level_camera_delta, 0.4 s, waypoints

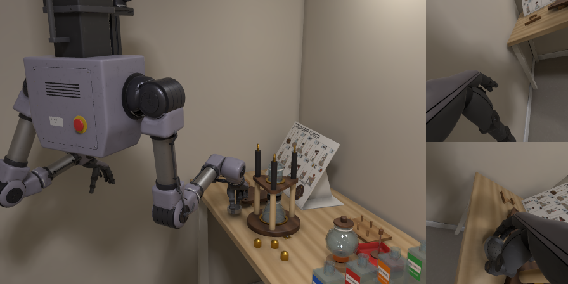R 74 672 1439, 1 100 0, 18 0 98, 51, tips 15 13 125, 23 78 126, 5 80 125, -11 41 59, -27 37 55. L -470 626 1558, 1 100 0, -47 0 -88, 96, tips 15 12 123, 26 -105 124, 5 -106 125, -16 -106 122, -40 -102 103. Base. Camera 706, 0 27 96, 100 1 0

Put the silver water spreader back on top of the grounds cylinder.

R496411490502472498485t501512499i499494499m500494499r500502497l500501498 L500500500 B500500500
